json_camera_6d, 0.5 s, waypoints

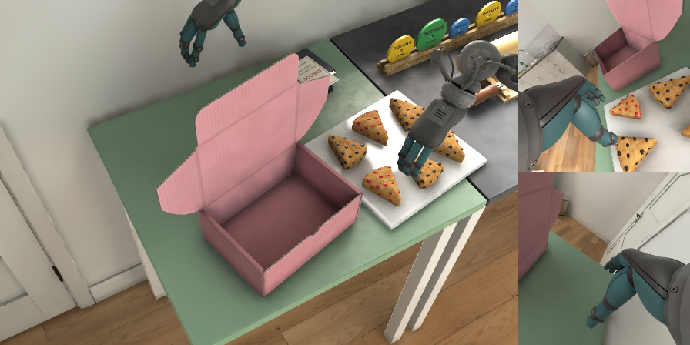R -86 -251 1167, 1 62 79, -87 39 -30, 96, tips 15 -12 123, 21 106 124, 4 106 125, -13 107 122. L 323 -36 1153, 1 62 78, 70 -56 44, 73, tips 15 -3 124, 21 -90 125, 4 -91 125, -12 -91 122. Base. Camera 1009, -1 -62 -79
{"right": {"position": [-0.086, -0.251, 1.167], "rotation": [0.492, 0.683, -0.540, -0.871, 0.390, -0.300], "gripper": 0.096, "thumb": [0.015, -0.012, 0.123], "index": [0.021, 0.106, 0.124], "middle": [0.004, 0.106, 0.125], "ring": [-0.013, 0.107, 0.122]}, "left": {"position": [0.323, -0.036, 1.153], "rotation": [-0.714, -0.545, 0.439, 0.700, -0.565, 0.437], "gripper": 0.073, "thumb": [0.015, -0.003, 0.124], "index": [0.021, -0.090, 0.125], "middle": [0.004, -0.091, 0.125], "ring": [-0.012, -0.091, 0.122]}, "base": [0.000, 0.000, 0.000]}

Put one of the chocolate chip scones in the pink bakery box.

{"right": {"position": [-0.086, -0.251, 1.167], "rotation": [0.492, 0.683, -0.540, -0.871, 0.390, -0.300], "gripper": 0.096, "thumb": [0.015, -0.012, 0.123], "index": [0.021, 0.106, 0.124], "middle": [0.004, 0.106, 0.125], "ring": [-0.013, 0.107, 0.122]}, "left": {"position": [0.363, -0.060, 1.178], "rotation": [-0.667, -0.580, 0.468, 0.745, -0.527, 0.408], "gripper": 0.073, "thumb": [0.015, -0.003, 0.124], "index": [0.021, -0.091, 0.125], "middle": [0.004, -0.091, 0.125], "ring": [-0.012, -0.091, 0.122]}, "base": [0.000, 0.000, 0.000]}
